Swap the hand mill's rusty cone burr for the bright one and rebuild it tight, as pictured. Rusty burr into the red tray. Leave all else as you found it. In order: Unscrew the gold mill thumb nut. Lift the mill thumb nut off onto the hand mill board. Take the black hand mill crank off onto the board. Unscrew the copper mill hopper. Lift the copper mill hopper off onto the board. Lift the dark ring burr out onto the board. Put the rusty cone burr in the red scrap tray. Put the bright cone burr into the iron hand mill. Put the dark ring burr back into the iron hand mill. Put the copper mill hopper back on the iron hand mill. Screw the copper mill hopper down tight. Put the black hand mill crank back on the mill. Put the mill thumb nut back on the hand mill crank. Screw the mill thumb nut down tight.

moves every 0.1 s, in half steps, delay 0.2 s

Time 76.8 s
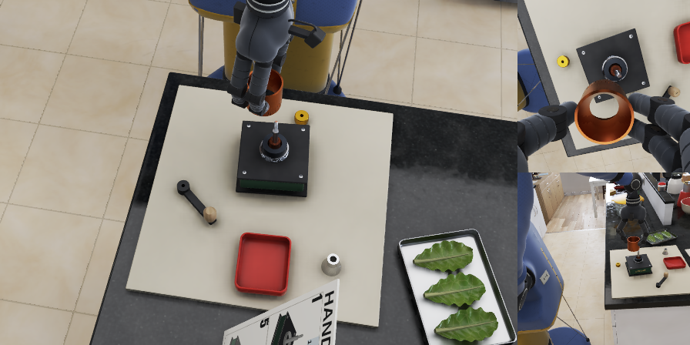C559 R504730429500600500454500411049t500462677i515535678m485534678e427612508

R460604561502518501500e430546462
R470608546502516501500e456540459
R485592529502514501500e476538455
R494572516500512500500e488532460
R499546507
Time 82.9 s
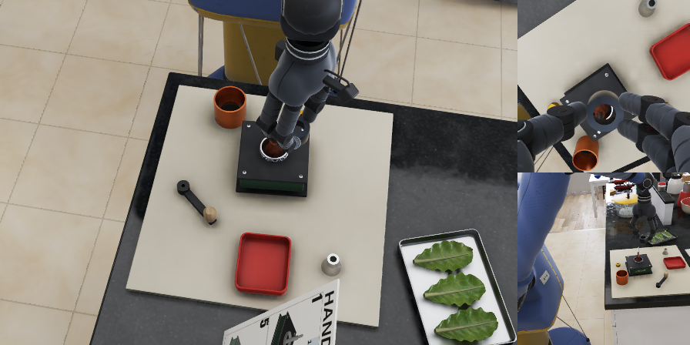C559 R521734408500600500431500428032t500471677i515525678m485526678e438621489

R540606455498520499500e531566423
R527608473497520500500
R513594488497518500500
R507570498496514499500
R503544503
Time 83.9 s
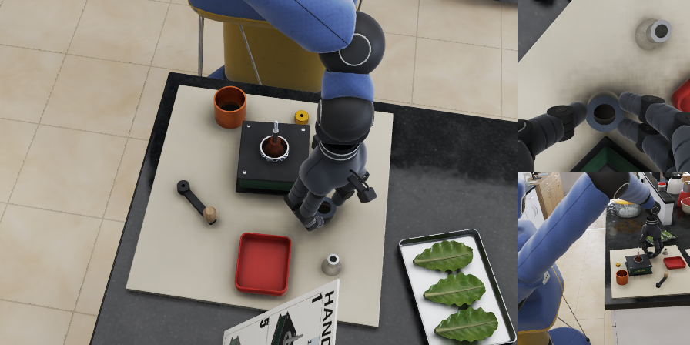C559 R532770394500600500416500446032t500471677i515525678m485526678e450643462

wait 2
Rt500506498i500495498m500495499
Rt500502500i500498500m500498500
R503498503500498500500t500499500i500501500m500501500
R503494503t500498500i500502500m500502500
R502480501t500497500i500503500m500503500
R500460503500502500500t500496500i500504500m500504500
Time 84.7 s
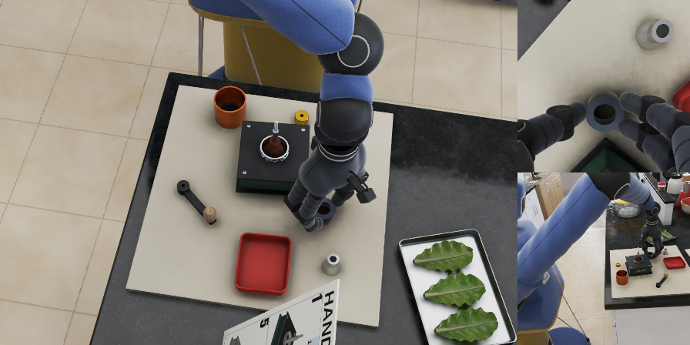C559 R532770394500600500416500445034t500470677i515526679m485527678e450643462

R496432510t500495500i500508500m500506500
R489412522
R475406537
R464410550i500501500
R453418562
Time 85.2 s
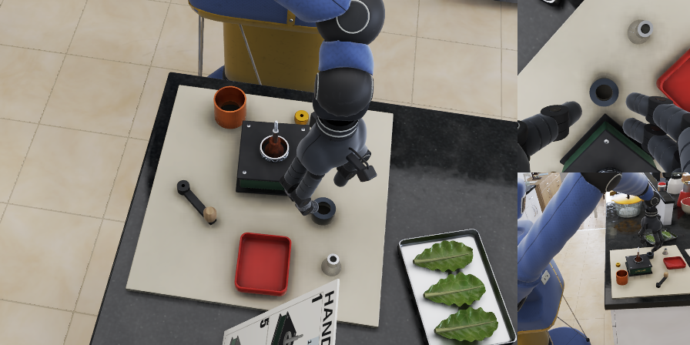C559 R530755397500600500416500446047t500464677i515534679m485533678e448637468

R449430570
R449446567
R454462561
R466480547
R478490534e479488524
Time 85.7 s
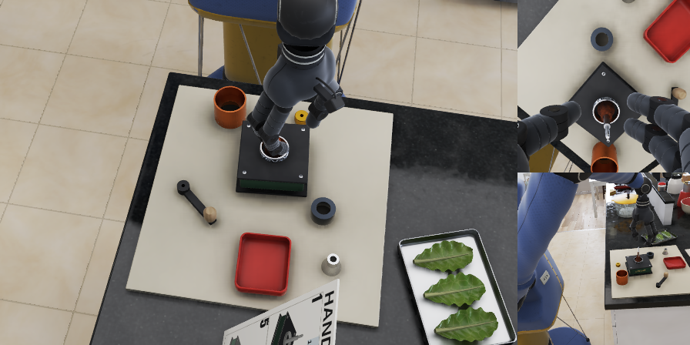C559 R517737413501600499416500446048t500464677i515535679m485534678e433625485

R490498518e492494512
Re500498500
R503498503
hold
R502500504t500505500i500495500m500495500
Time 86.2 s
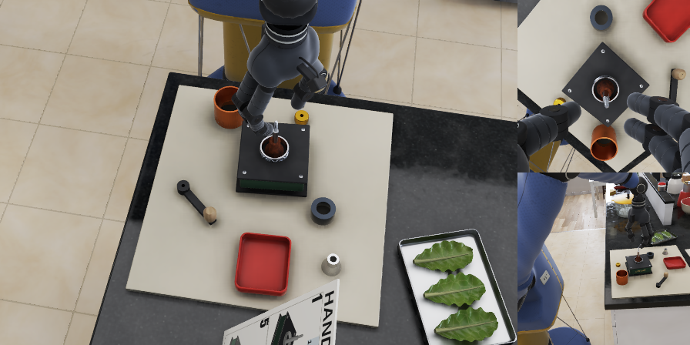C559 R512735419500600500416500446048t500464677i515534679m485534678e427622491

R502512504i500494500m500494500
R502528501t500505500i500494500
R502536501t500505500i500494500m500494500
R502540501t500505500i500494500m500494500
R502540504t500505500i500494500m500494500
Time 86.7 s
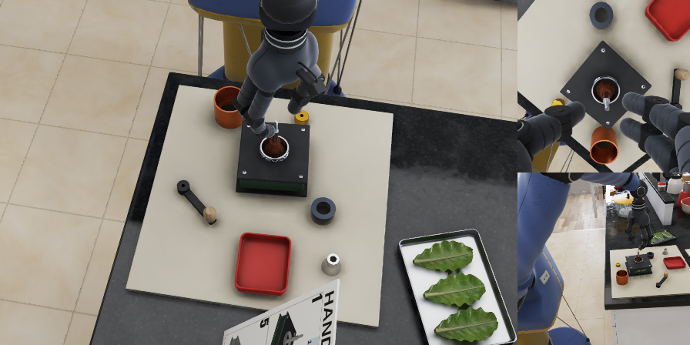C559 R512739419500600500416500446037t500469677i515529679m485529678e426623489

R502538504t500505500i500494500m500494500
R502536504t500505500i500494500m500494500
R502534501t500505500i500494500m500494500
R502530501t500505500i500494500m500494500
R503524500t500505500i500494500m500494500
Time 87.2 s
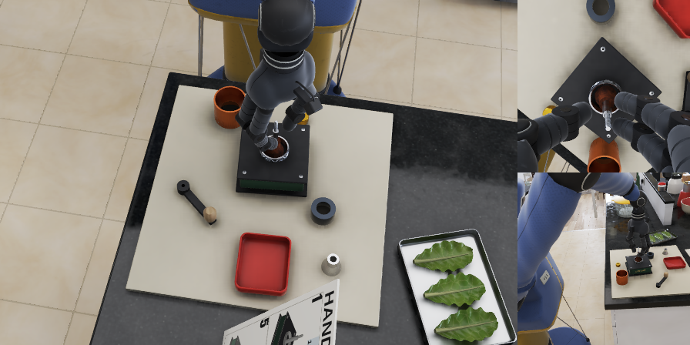C559 R512750419500600500416500446021t500477677i515520679m485520678e425628484

R503516503t500505500i500494500m500494500
R503510503t500505500i500494500m500494500
Rt500505500i500494500m500499500
Rt500502499i500497499m500498499
Rt500504498i500496498m500496498
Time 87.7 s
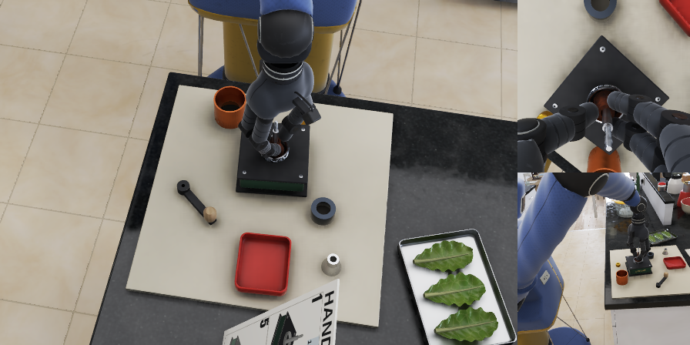C559 R512755419500600500416500446007t500483677i515513679m485513679e424630480

Rt500506497i500495497m500494498
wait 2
R503494503t500505498
R503476503m500496498
R503452503
R503428503
R503416503e514466542
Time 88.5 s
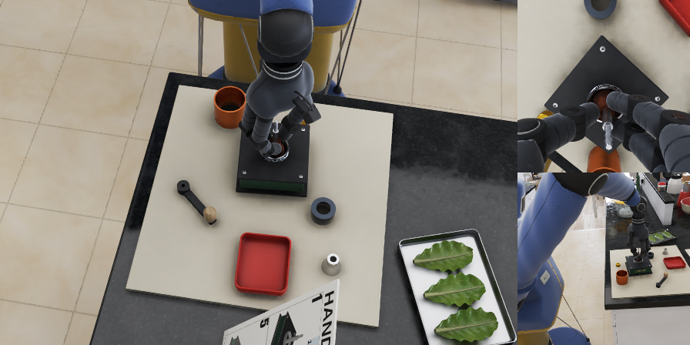C559 R512754419500600500416500446005t500484676i515512678m485512678e424630481

R504412501
R504420498500504503500
R501448487502526501500
R498476472500552500500
R494498452500578500500
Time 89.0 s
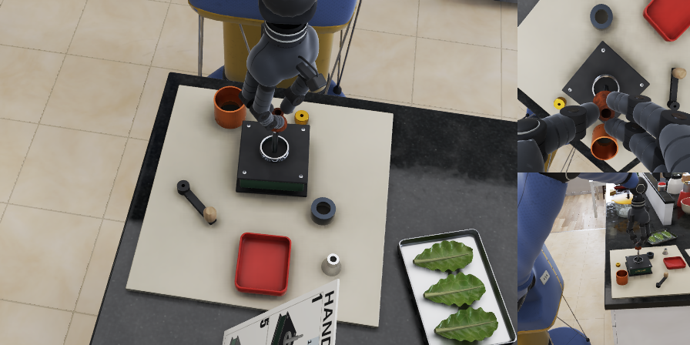C559 R512734419500600500416500446005t500484676i515512678m485512678e427621492

R493508438499594502500
R494518431499602502500
R494520428499604502500e510546440
R491524428499604502500e510548440
R493528430497604503500e510552440
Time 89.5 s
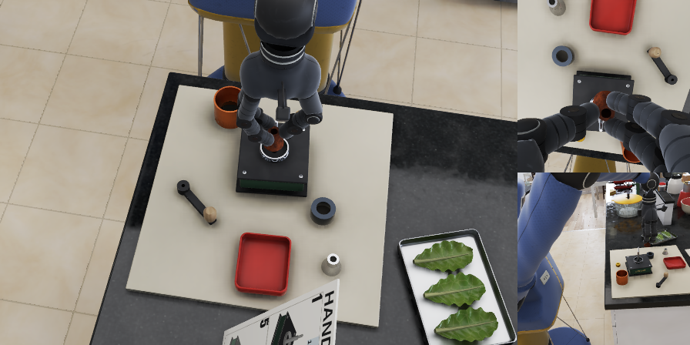C559 R510733406500600500401500515005t500484676i515512678m485512678e428629481

R493532430496604502500e509556439
R494534431496604502500e510560440
R493538432497604500500e510562440
R495542437499602502500e511564443
R495544445499602502500e508564446
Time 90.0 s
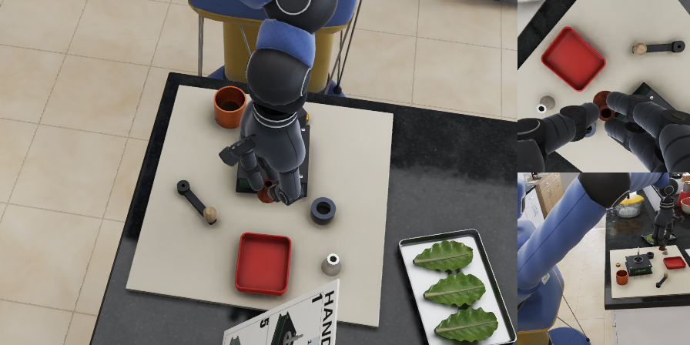C559 R508741386500600500455500590005t500484676i515512678m485512678e430642466

R496546454497604503500e504564450
R496544465496604502500e497560458
R499538477497600500500e495550466
R499530489497588500500e505520486
R501522496499568502500e513492503
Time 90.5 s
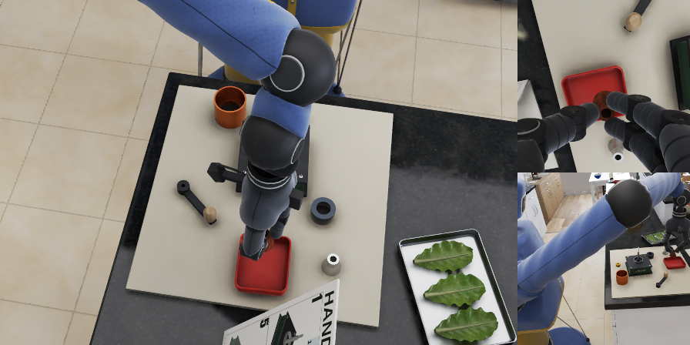C559 R506754372500600500547500588005t500484676i515512678m485512678e432658453

R504510501499538502500e513486506
Re506496502
R502496501498502499500
hold
hold
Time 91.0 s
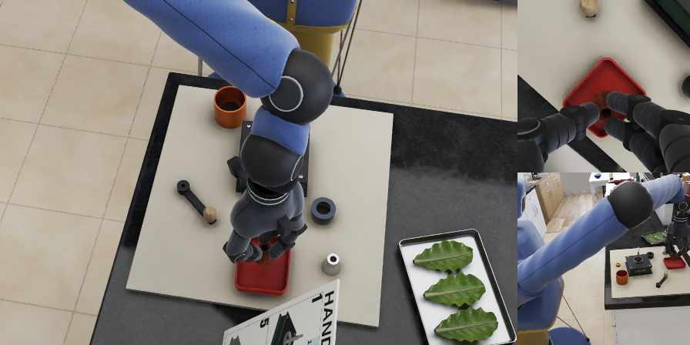C559 R506759370499600500584501554005t500484676i515512678m485512678e433658453

R503508503e508502497
R503518503e510502498
R503522503e508502497
R502522501500500500500e507504495
R502520501e504508493
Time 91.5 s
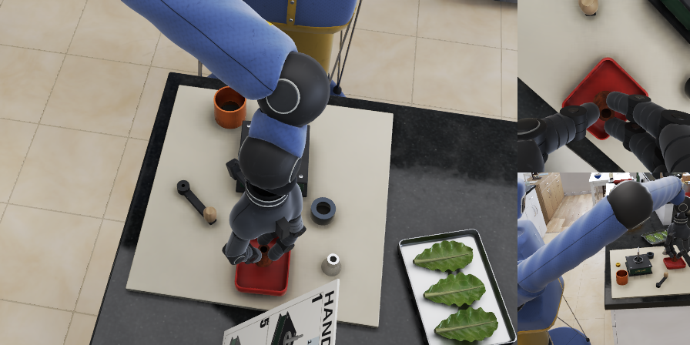C559 R505761370500600500584500554005t500484676i515512678m485512678e433658453

R503518503e499514492
R502512501e499512492
R500508503
R503502503
hold
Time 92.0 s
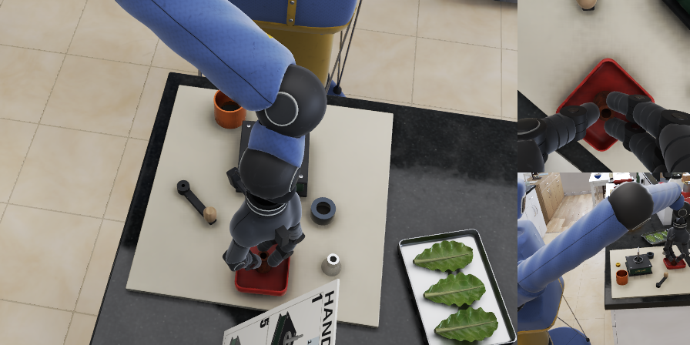C559 R505767370500600500584500554005t500484676i515512678m485512678e433659452

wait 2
Rt500503499i500497499m500498500
Rt500499500i500499500m500500501
R502498501500498500500t500498500i500502500m500502500
R502494501t500497500i500503500m500503500
R502480501t500497500i500504500m500504500
R506464502500502500500t500493500i500510500m500510500
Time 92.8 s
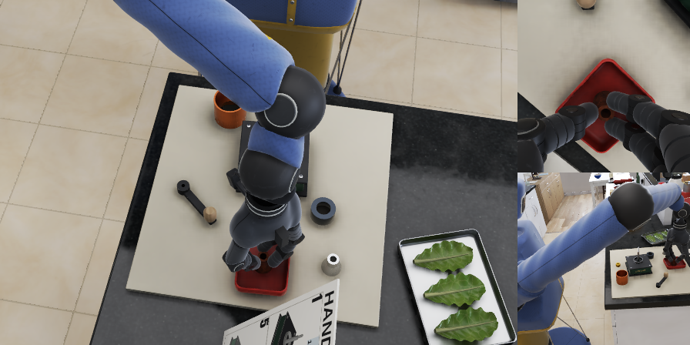C559 R505767370500600500584500555007t500482677i515513679m485512679e433659452

R523458504t500495500
R543464503e552474508
R572474503t500499500e580472506
R594484503e588490497
R595498504
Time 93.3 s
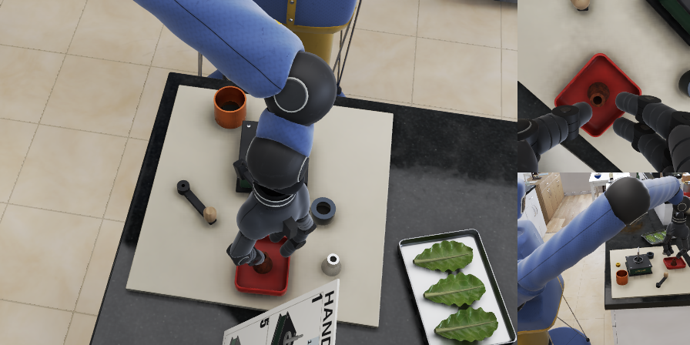C559 R509760370500600500584500554024t500476677i515523678m485522678e438654454

R581504502
R560508502
R540512503
R521508503
hold
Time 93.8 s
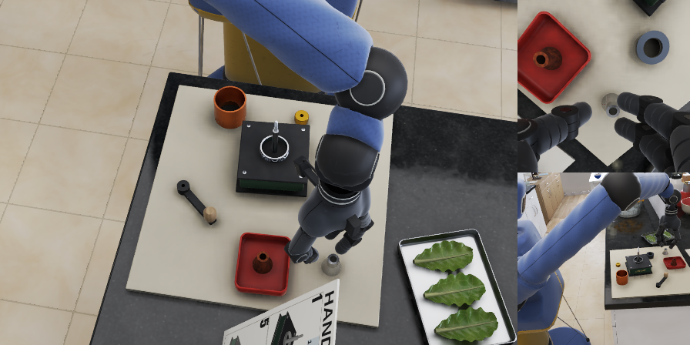C559 R531759371500600500584500554025t500475677i515524679m485523678e456654453

hold
hold
hold
R503510497t500505500i500495500m500495500
R504520493i500494500m500494500
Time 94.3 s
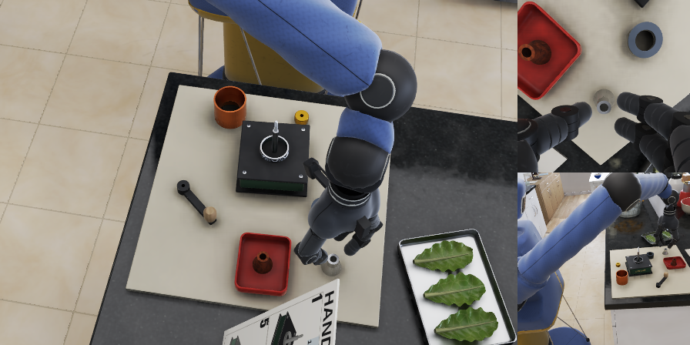C559 R533761371500600500584500554025t500475677i515524679m485523678e457655452

R502526494t500505500i500494500
R501524498t500505500i500494500m500494500
R500520503t500505500i500494500m500494500
R500512503t500505500i500494500m500494500
R503504503t500505500i500494500m500498500
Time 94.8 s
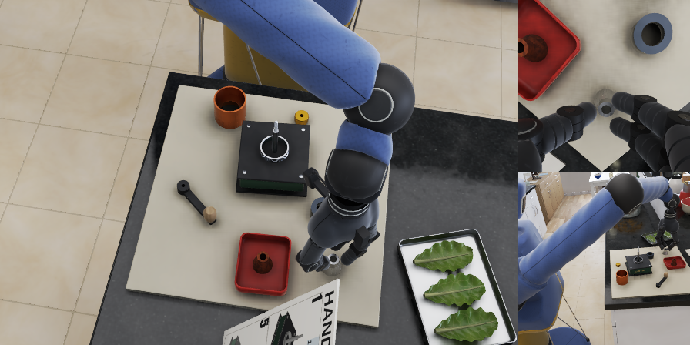C559 R533766369500600500584500554013t500481677i515517679m485517678e457659450

Rt500501499i500498499m500498499
Rt500504498i500497498m500496498
Rt500507497i500495498m500494498
R502500501t500505498i500497499m500496499
Rt500505498i500497499
R502498501t500505498i500496498m500496498
R502490501t500506498m500495498
R502476504t500505498
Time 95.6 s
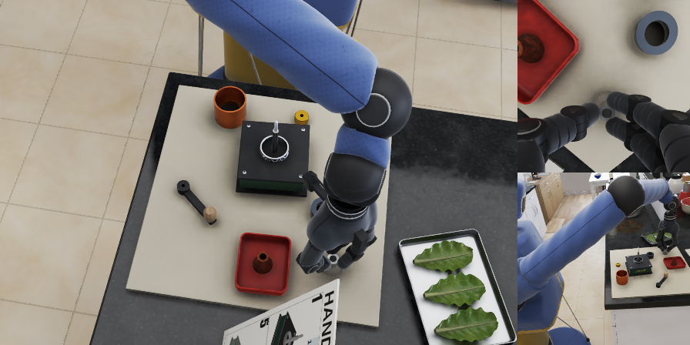C559 R533768369500600500584500554005t500485676i515512678m485513678e457660449

R497444516i500497499m500496499e504468520
R489416530
R478402555
R467406577
R458416591t500506498i500496498m500495498
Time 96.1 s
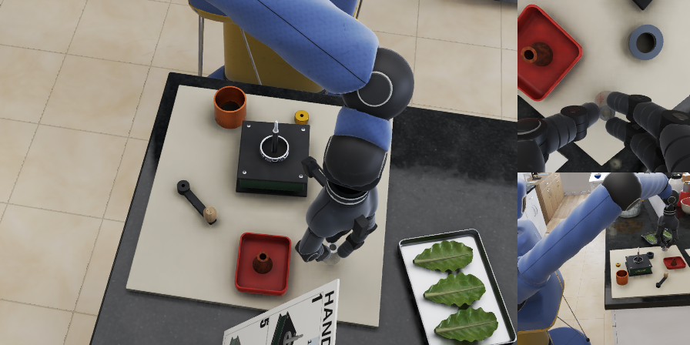C559 R532758372500600500584500554005t500485676i515512678m485513678e456653454

R455428599502500501500e430446558
R454438606e426452560
R453446608e425456561
R453458605e435450571
R457470598e443456567
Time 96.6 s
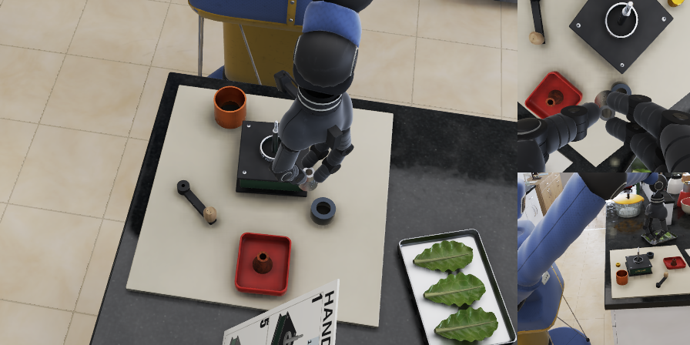C559 R521737396500600499584501554005t500485677i515512678m485513678e436638469

R469488577e453480541
R480504549e464500516
R493508523
hold
R503498503
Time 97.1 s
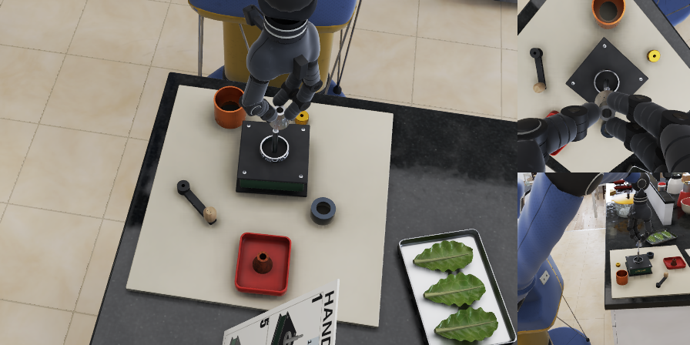C559 R511731417500600499584501554005t500485677i515512678m485513678e421629483

hold
hold
hold
R502514501
R504532501
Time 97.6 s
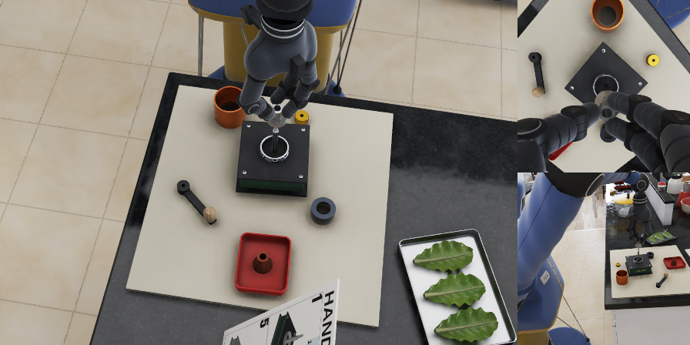C559 R511732418500600500584500554005t500485677i515512678m485513678e420629483

R503544500
R503546500
R503548503
R503546503e493522478
R503542503e494520479
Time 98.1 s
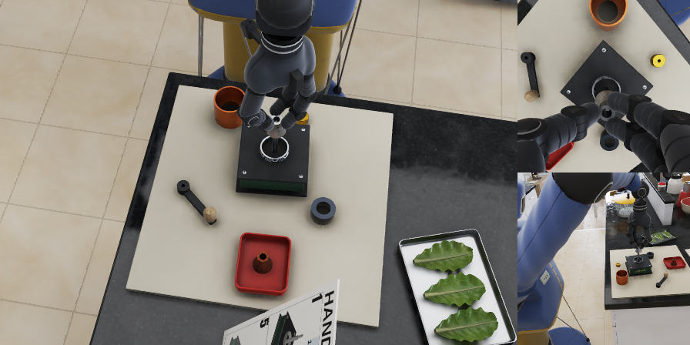C559 R511741418500600500584500554005t500485677i515512678m485513678e419634479

R503538503e494520479
R502534501e493520481
R502530501e495518485
R503520503
R503512503
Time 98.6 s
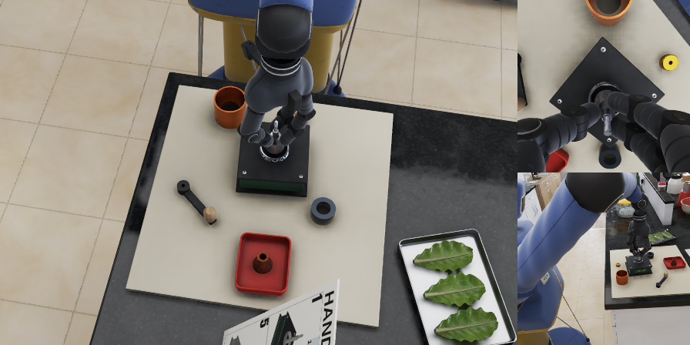C559 R511752418500600500584500554005t500485677i515512678m485513678e418639474

Rt500504498i500498499m500496498
Ri500497499
Rt500505498
Rt500506498i500496499
Rt500505498i500497499
Rt500501500i500499500m500499500
Rt500499500i500501500m500501500
Rt500497500i500502500m500502500
R502494501500498500500t500496500i500504500m500503500
R502474501500500500500t500496500i500505500m500505500
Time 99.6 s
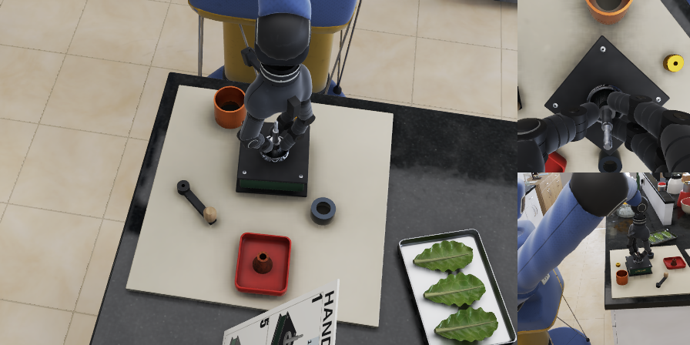C559 R511755418500600500584500554007t500484677i515513678m485514678e418640472

R503446503t500489500i500513500m500513500
R503414503t500481500i500520500m500520500e509462535
R504400501500496500500t500484500e517454544
R508416497500476500500
R512450492502450501500
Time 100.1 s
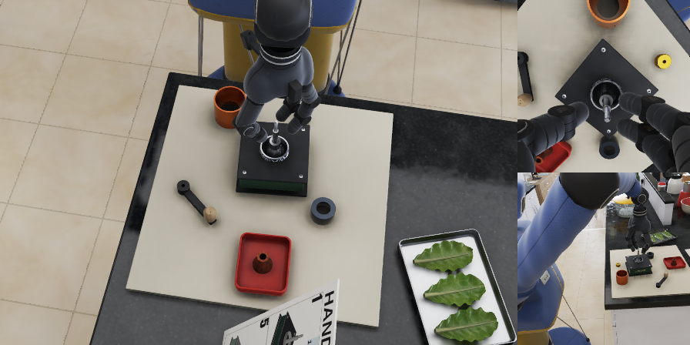C559 R511742418500600500584500555038t500468677i515529678m485529678e418636477

R520474480502424501500
R528488471502408501500e555474511
R536502462500402500500e564478506
R543514458500398500500
R544526456500396500500
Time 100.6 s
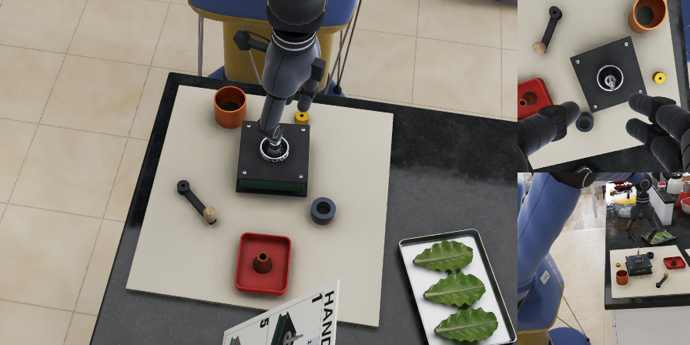C559 R515733413500600501538499593051t500463677i515536678m485536678e427627484

R541536456498396499500
R539544459498396499500e563502486
R536548462498396499500e564502487
R533552468498396499500e559506488
R528556471498396499500e553510485
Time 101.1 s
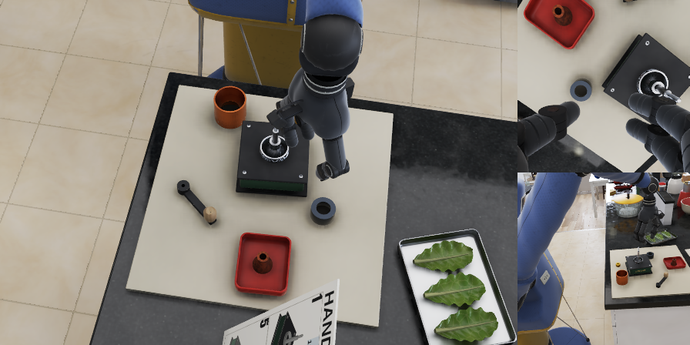C559 R525742401499600501447499585051t500462677i515536678m485536678e446625482

R521556479498396499500e547510488
R516554485500396497500e543506493
R511548491500396497500
R507538495498398499500
R504530501498412499500e512508489
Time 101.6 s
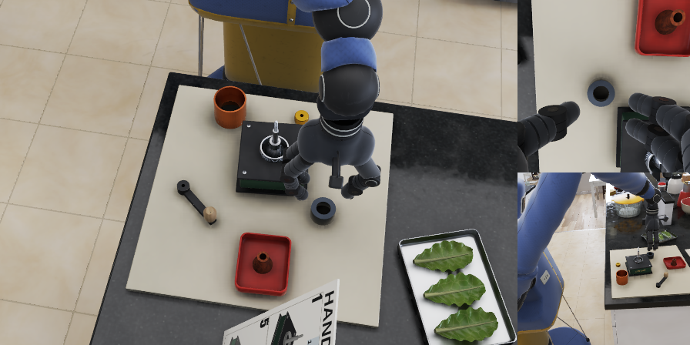C559 R531756395499600501400499505051t500462677i515536678m485536678e462626480

R502522501500430500500e481520473
R500512500500460500500e478520473
R500504500500486500500e489512488
hold
R505496504500500500500
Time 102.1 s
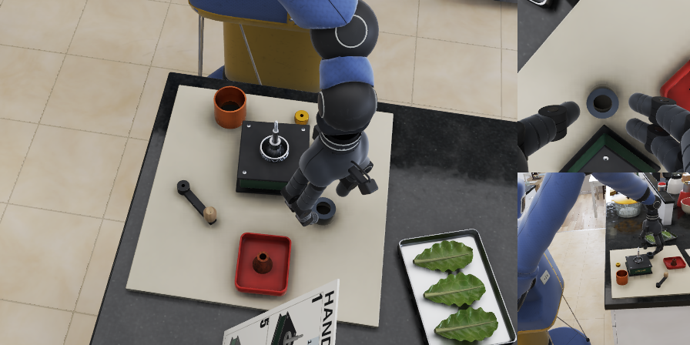C559 R532763394499600500416500446051t500462677i515536678m485536678e465628478

R503498503t500503500i500496500m500497500
R503510503t500505500i500495500m500495500
R505520504i500495500e490518475
R506524502t500505500i500495500m500495500e484524470
R502526501t500505500i500495500m500495500e485524471
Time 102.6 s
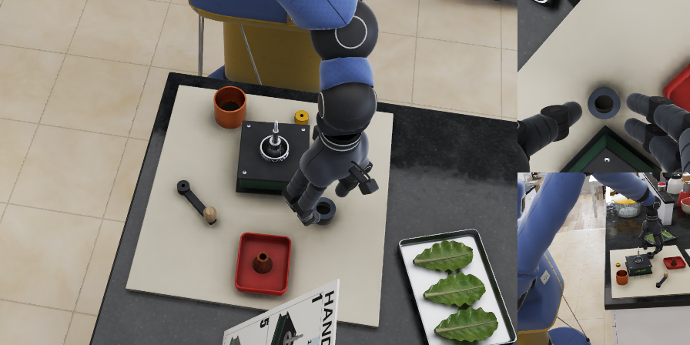C559 R532764394500600500416500446044t500466677i515533678m485533678e464628477

R503522503t500505500i500495500m500495500e492520479
R503512503t500505500i500495500m500495500e496512486
R503506503t500500501i500495500m500495500e499508492
Rt500501500i500499500m500499500e500506494
R503502503500500500500t500505498i500497499m500497499
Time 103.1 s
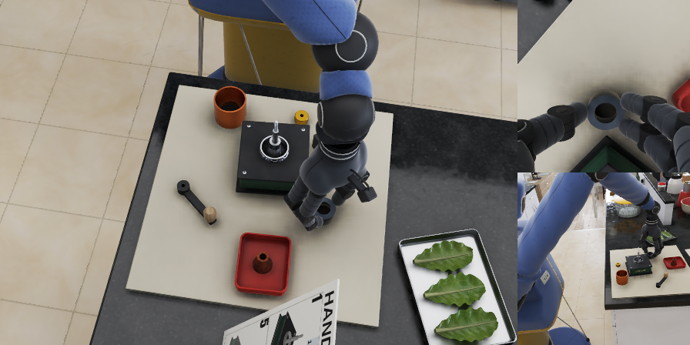C559 R532770394500600500416500446033t500472677i515527678m485528678e461633472

Rt500509497i500495498m500496498
Rm500494498
Ri500494498
Rt500508498
R502498501500498500500
R502496501
R502490501
R500476503
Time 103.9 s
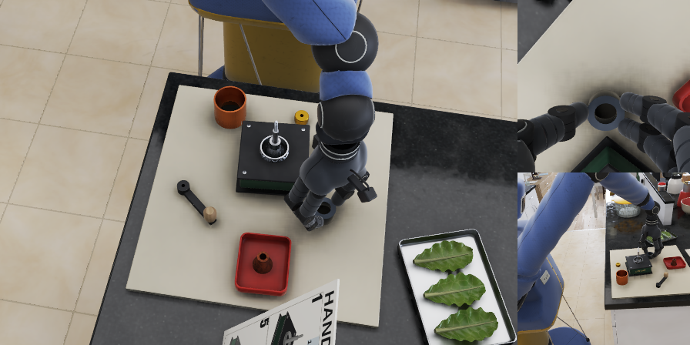C559 R533770394500600500416500445032t500472676i515526678m485527678e461633472

R500444506500498500500
R496410510500492500500
R487388521500486500500
R475384534500482500500e467456556
R459392552500480500500e437464551
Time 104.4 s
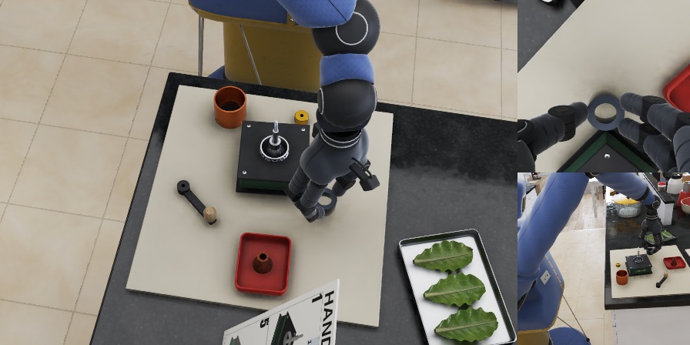C559 R532760395500600500418500443032t500472677i515526678m485527678e460628477

R446410567502478501500e424468553
R438436576502478501500e420474552
R440460577502480501500e418484542
R452486564502484501500e434492530
R466502545503486503500e460496518
